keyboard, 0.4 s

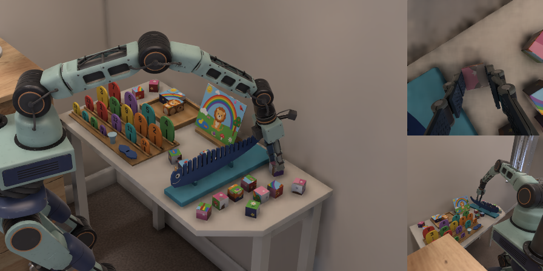R 250 1261 1756, 24 96 12, 41 1 -91, 35. Base. Camera 1312, 1 55 83, 100 -1 0

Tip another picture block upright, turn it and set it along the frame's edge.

> a9 r81 w2 x10
